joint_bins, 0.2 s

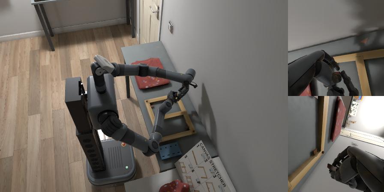R joints 47 30 -72 92 -6 -19 -9, 616 126 117, 88 19 -43, -20 98 2, 5, tips 16 31 123, 25 60 125, 6 45 64, -14 42 57. L joints 63 26 -44 57 65 -105 68, 630 133 120, -64 -33 -69, -54 -45 72, 5, tips 17 -31 124, 25 -61 124, 6 -43 75, -13 -40 67. Torso joints 661. Base. Camera 133 -909 1575, 12 60 -79, 98 -18 2

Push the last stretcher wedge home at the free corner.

119 129 130 132 121 128 127 0 128 128 128 128 128 128 128 128 128 128 128 128 128 128 128 129 128 128 128 13 128 128 128 128 128 128 128 128 128 128 128 128 128 128 128 128
